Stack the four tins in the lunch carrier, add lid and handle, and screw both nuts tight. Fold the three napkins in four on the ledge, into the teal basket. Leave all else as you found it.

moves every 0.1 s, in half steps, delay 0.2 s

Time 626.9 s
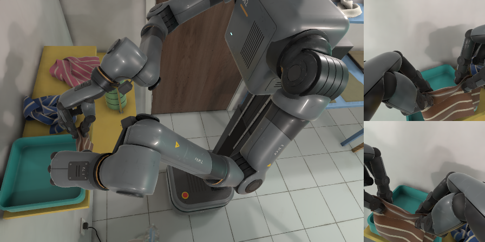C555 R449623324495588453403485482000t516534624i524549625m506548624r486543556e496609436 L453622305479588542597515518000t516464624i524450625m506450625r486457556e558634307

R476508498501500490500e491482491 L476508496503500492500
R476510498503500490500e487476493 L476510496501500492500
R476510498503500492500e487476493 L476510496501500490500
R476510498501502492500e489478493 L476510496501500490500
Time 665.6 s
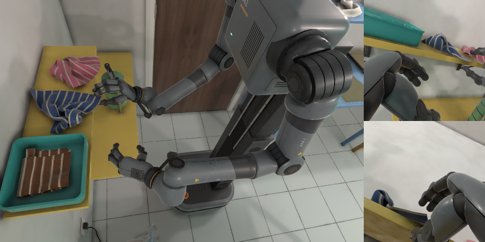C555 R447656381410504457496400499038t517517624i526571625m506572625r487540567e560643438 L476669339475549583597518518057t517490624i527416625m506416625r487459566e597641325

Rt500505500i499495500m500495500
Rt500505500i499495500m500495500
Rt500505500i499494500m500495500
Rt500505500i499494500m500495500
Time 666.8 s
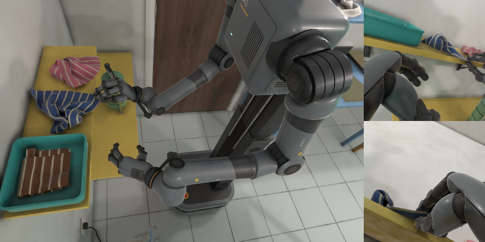C555 R447656381410504457496400499000t517536624i524552625m506552625r487540567e560643438 L476669339475549583597518518057t517490624i527416625m506416625r487459566e597641325

Rt500505499m500498499
Rt502517495i499492497m500493496r500500498
Rt504528488i499486494m500487492r500500497
Rt505535484i499482492m500484491
Rr500500497
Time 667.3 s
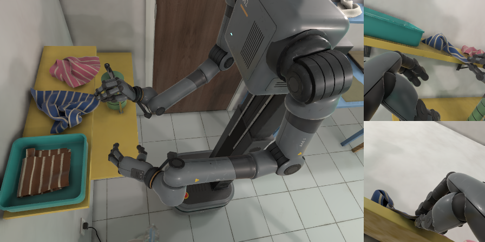C555 R447656381410504457496400499000t516536625i524550625m506549625r487540566e560643438 L476669339475549583597518518057t517490624i527416625m506416625r487459566e597641325

Rr500500497
Rr500500497
Rr500500497
Rr500500497
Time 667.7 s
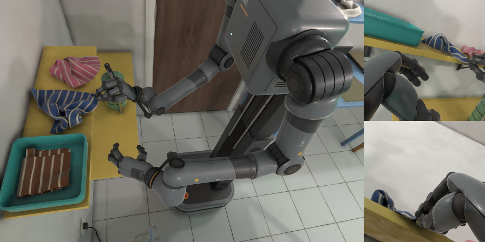C555 R447656381410504457496400499000t514539624i523547624m506548625r487541562e560643438 L476669339475549583597518518057t517490624i527416625m506416625r487459566e597641325

hold
Rr500501498
Rr500501498
hold
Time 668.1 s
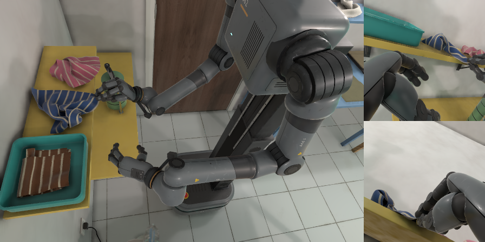C555 R447656381410504457496400499000t514539624i523547624m506548625r487541557e560643438 L476669339475549583597518518057t517490624i527416625m506416625r487459566e597641325

Rr500501499
hold
Rr500501499
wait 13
R506490501499496492500e515502516
R510480501500492484500e529504533
R514476501502488482500e532504541
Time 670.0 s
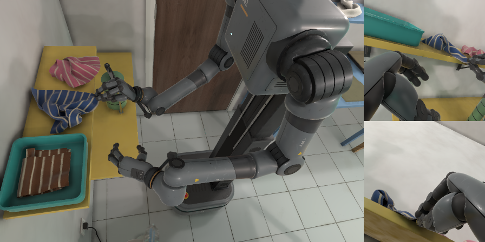C555 R447655381410505456494400499000t514539624i523547624m506548625r486543556e561643439 L476669339475549583597518518057t517490624i527416625m506416625r487459566e597641325

R516476500502488482500e526502541
R514476497500488482500
R512478497500488480500
R512478499502488482500
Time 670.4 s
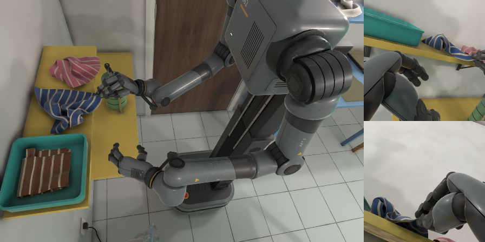C555 R450651381416518449481402497000t514539624i523547624m506548625r486543556e567644447 L476669339475549583597518518057t517490624i527416625m506416625r487459566e597641325

R512476499502490482500
R512476497502492478500
R510476497502494476500
R510476497500496476500
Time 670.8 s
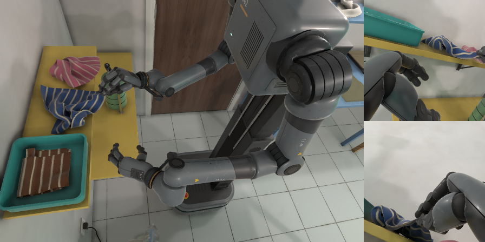C555 R453646380424531443466406494000t514539624i523547624m506548625r486543556e573643450 L476669339475549583597518518057t517490624i527416625m506416625r487459566e597641325

R508474497500496476500
R507474495503496474500
R507476495503496474500
R508476497500496476500
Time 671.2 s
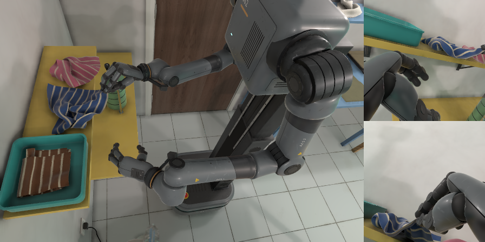C555 R455642379433545441450414491000t515540624i523547624m506548625r486543556e577642448 L476669339475549583597518518057t517490624i527416625m506416625r487459566e597641325

R508476497500496476500e503498490
R508476497503496474500
R508476497503496474500e490502497
R513470493505498474500e491502493
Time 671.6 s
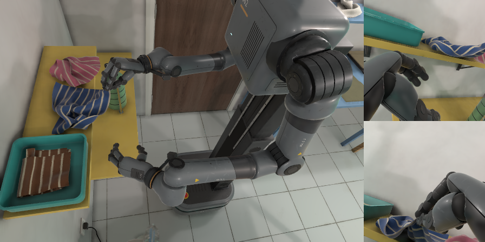C555 R457637378444558440435425489000t515540624i523547624m506548625r486543556e579641445 L476669339475549583597518518057t517490624i527416625m506416625r487459566e597641325

R517466490509500475500e489502485
R519464488509502475500e483502484
R521466488511504475500e475504489
R519466490511504475500e465506492
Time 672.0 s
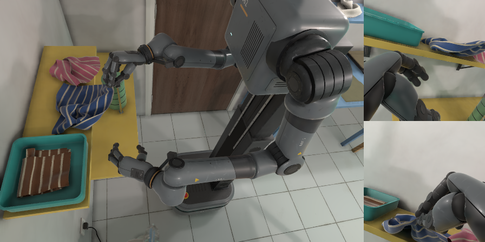C555 R461631377456570443422439485000t515540624i524548624m506547625r486543556e576642442 L476669339475549583597518518057t517490624i527416625m506416625r487459566e597641325

R519466490509504475500e452506495
R517466490509504473500e442506496
R519468492511502475500e438504496
R525472492510502479500e443502502
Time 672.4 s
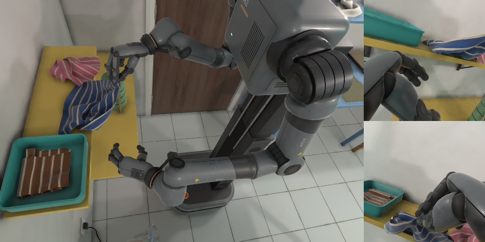C555 R465624375469581450412456484000t515540624i524548624m506548625r486543556e567643441 L476669339475549583597518518057t517490624i527416625m506416625r487459566e597641325

R529476495508500483500e451502509
R530480497508500485500e453500511
R530480497508500485500e451498509
R530480497508502485500e449496505
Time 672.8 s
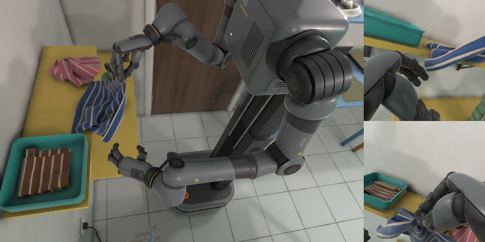C555 R471619374480587455406469483000t515541624i524548624m506548625r486543556e556644442 L476669339475549583597518518057t517490624i527416625m506416625r487459566e597641325

R528482499508502485500e451494507
R521500506507500491500e467496527
R515518514504500496500e485498549
R512528519504500500500e496500560
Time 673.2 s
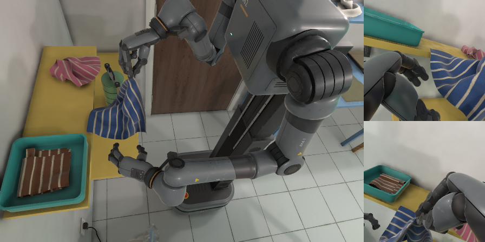C555 R477616374487591460404479483000t515541624i524548624m506548625r486543556e547643445 L476669339475549583597518518057t517490624i527416625m506416625r487459566e597641325

R510528521504502500500e507500549
R500528522502500502500
R488528519
R482526518500500502500
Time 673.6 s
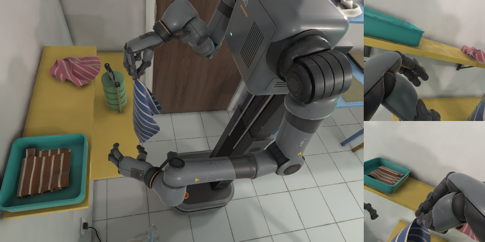C555 R479622378486592462404479483000t515541624i524548624m506547625r486543556e548643456 L476669339475549583597518518057t517490624i527416625m506416625r487459566e597641325

R482526520500500504500
R484526521500500504500
R484526522500500504500
R484526521500500504500
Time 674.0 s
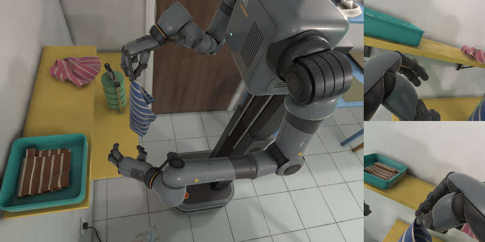C555 R475628382484591462404476482000t515541624i524549624m506547625r486543556e552642462 L476669339475549583597518518057t517490624i527416625m506416625r487459566e597641325

R484524519
R491516513
hold
hold
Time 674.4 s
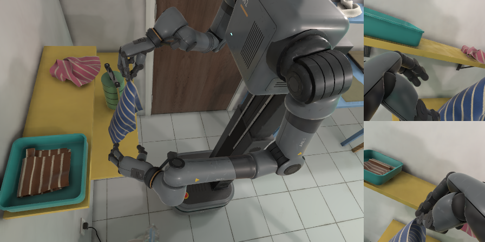C555 R472633386483591462405475482000t515541624i524549624m506547625r486543556e555642466 L476669339475549583597518518057t517490624i527416625m506416625r487459566e597641325

hold
hold
hold
hold
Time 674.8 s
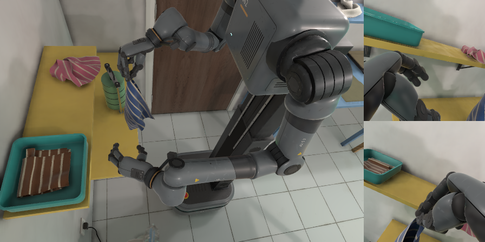C555 R472633386483591462405475482000t515541624i524549624m506547625r486543556e556642466 L476669339475549583597518518057t517490624i527416625m506416625r487459566e597641325

hold
hold
hold
R500500500
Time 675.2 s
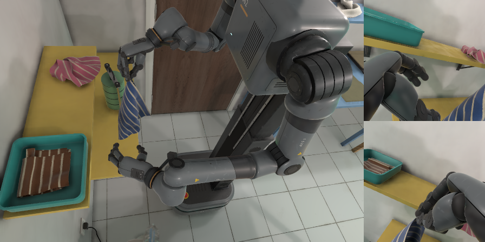C555 R472633386483591462405475482000t515541624i524549624m506547625r486543556e556642466 L476669339475549583597518518057t517490624i527416625m506416625r487459566e597641325

hold
hold
hold
hold
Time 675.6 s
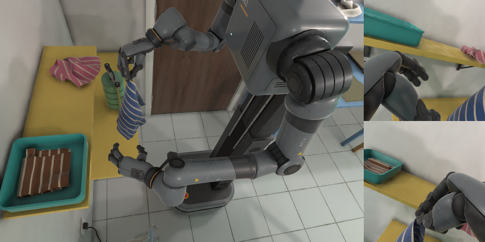C555 R472633386483591462405475482000t515541624i524549624m506547625r486543556e556642466 L476669339475549583597518518057t517490624i527416625m506416625r487459566e597641325

hold
hold
hold
hold
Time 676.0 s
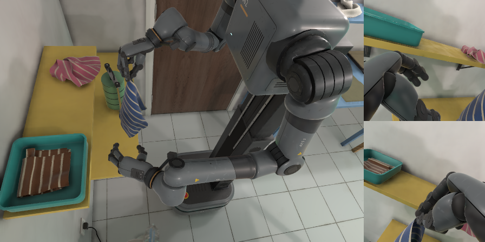C555 R472633386483591462405475482000t515541624i524549624m506547625r486543556e556642466 L476669339475549583597518518057t517490624i527416625m506416625r487459566e597641325

hold
hold
hold
hold
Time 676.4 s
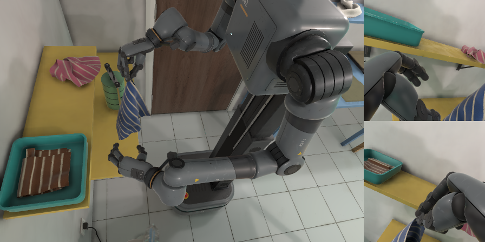C555 R472633386483591462405475482000t515541624i524549624m506547625r486543556e556642466 L476669339475549583597518518057t517490624i527416625m506416625r487459566e597641325

hold
hold
hold
hold
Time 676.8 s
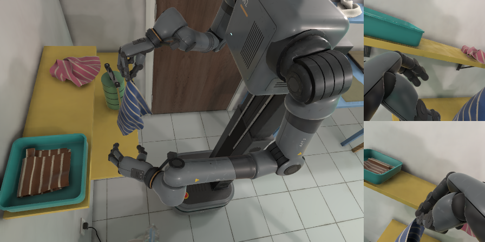C555 R472633386483591462405475482000t515541624i524549624m506547625r486543556e556642466 L476669339475549583597518518057t517490624i527416625m506416625r487459566e597641325

hold
hold
hold
hold
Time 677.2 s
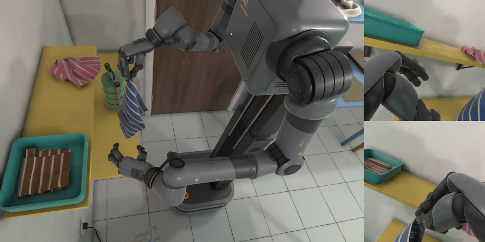C555 R472633386483591462405475482000t515541624i524549624m506547625r486543556e556642466 L476669339475549583597518518057t517490624i527416625m506416625r487459566e597641325

hold
hold
hold
hold
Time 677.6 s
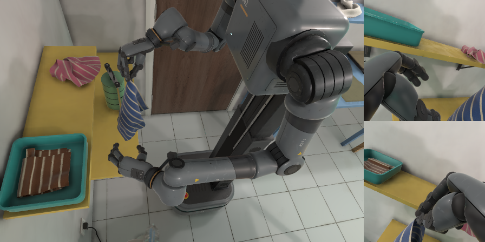C555 R472633386483591462405475482000t515541624i524549624m506547625r486543556e556642466 L476669339475549583597518518057t517490624i527416625m506416625r487459566e597641325

hold
hold
hold
hold
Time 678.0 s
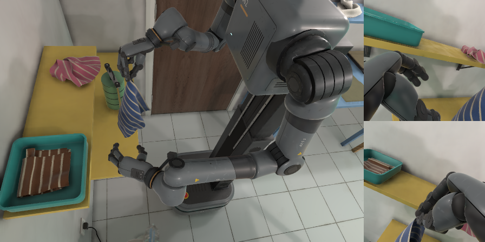C555 R472633386483591462405475482000t515541624i524549624m506547625r486543556e556642466 L476669339475549583597518518057t517490624i527416625m506416625r487459566e597641325

hold
hold
hold
hold
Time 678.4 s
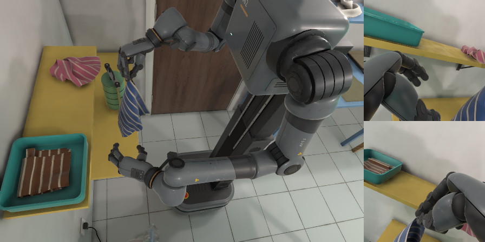C555 R472633386483591462405475482000t515541624i524549624m506547625r486543556e556642466 L476669339475549583597518518057t517490624i527416625m506416625r487459566e597641325

hold
hold
hold
hold
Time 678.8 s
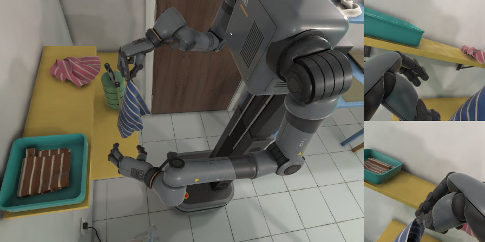C555 R472633386483591462405475482000t515541624i524549624m506547625r486543556e556642466 L476669339475549583597518518057t517490624i527416625m506416625r487459566e597641325

hold
hold
hold
hold
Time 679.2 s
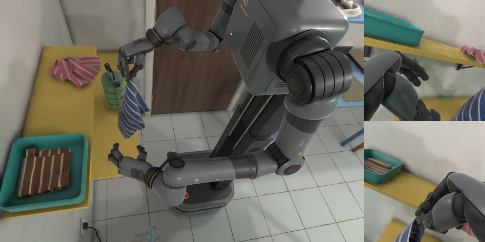C555 R472633386483591462405475482000t515541624i524549624m506547625r486543556e556642466 L476669339475549583597518518057t517490624i527416625m506416625r487459566e597641325

hold
hold
hold
hold
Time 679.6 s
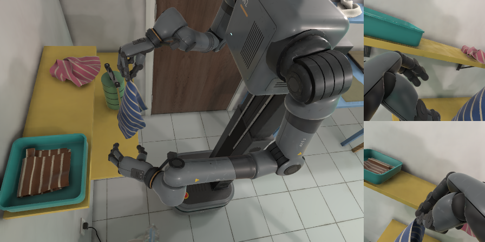C555 R472633386483591462405475482000t515541624i524549624m506547625r486543556e556642466 L476669339475549583597518518057t517490624i527416625m506416625r487459566e597641325

hold
hold
hold
hold
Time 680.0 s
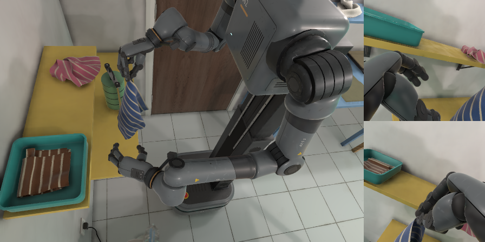C555 R472633386483591462405475482000t515541624i524549624m506547625r486543556e556642466 L476669339475549583597518518057t517490624i527416625m506416625r487459566e597641325

hold
hold
hold
hold
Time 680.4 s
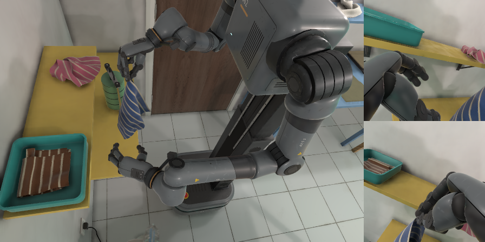C555 R472633386483591462405475482000t515541624i524549624m506547625r486543556e556642466 L476669339475549583597518518057t517490624i527416625m506416625r487459566e597641325

hold
hold
hold
hold
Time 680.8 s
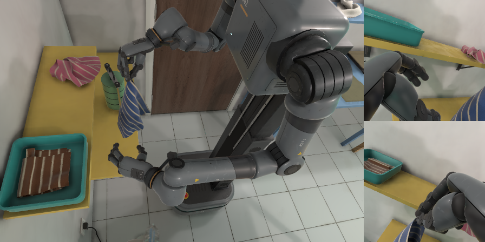C555 R472633386483591462405475482000t515541624i524549624m506547625r486543556e556642466 L476669339475549583597518518057t517490624i527416625m506416625r487459566e597641325

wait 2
R500506500 L500506500
R500518500e500518502 L500518500e500518504
R500532500e498536500 L500532500e500536504
R500544500e500544500 L500544500e500544502
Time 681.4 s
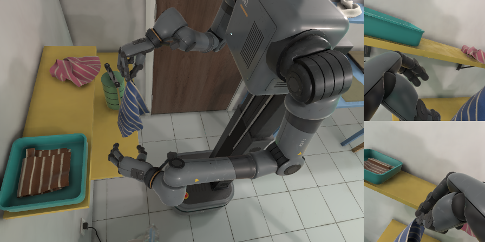C555 R472634386483591462405475482000t515541624i524549624m506547625r486543556e556643466 L476670339475549583597518518057t517490624i527416625m506416625r487459566e597642325

R498552500e508542503 L500552500e500542502
R500550500e506540503 L500550500e500542500
R502540500e502540502 L500540500e500540500
R502538500e500540500 L500538500e500540500
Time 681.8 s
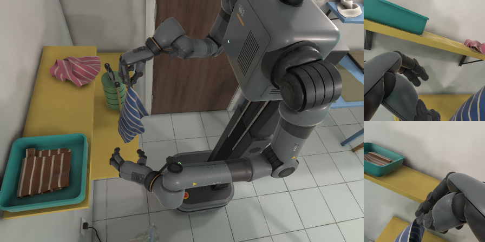C555 R472644386483591462405475482000t515541624i524549624m506547625r486543556e557652466 L476680339475549583597518518057t517490624i527416625m506416625r487459566e597651326

R500540500e500540500 L500540500e500540500
R498538500e500540500 L500538500e502540500
R500538500e500540500 L500540500e502540500
R500540500e500542500 L500540500e502542500
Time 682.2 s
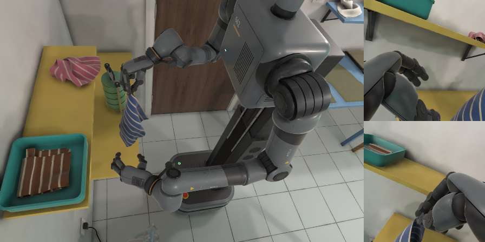C555 R472652386483591462405475482000t515541624i524549624m506547625r486543556e557660466 L476689339475549583597518518057t517490624i527416625m506416625r487459566e596660326

R500540500e500542500 L500540500e502542500
R500538500e498542500 L500538500e502542500
R500528500e492542497 L500528500e502540498
R500514500e494526497 L500514500e504526498
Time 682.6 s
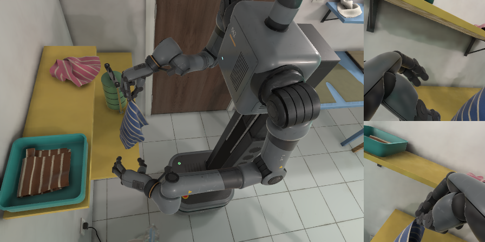C555 R472661386483591462405475482000t515541624i524549624m506547625r486543556e556670466 L476698339475549583597518518057t517490624i527416625m506416625r487459566e597669326

Re498510500
hold
hold
hold
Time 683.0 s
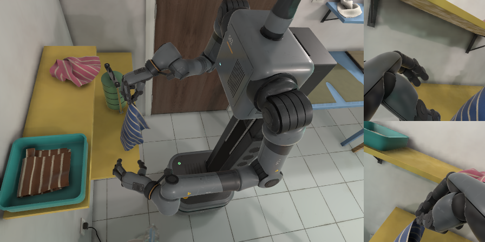C555 R472664386483591462405475482000t515541624i524549624m506547625r486543556e555673466 L476700339475549583597518518057t517490624i527416625m506416625r487459566e597672325

hold
hold
hold
hold
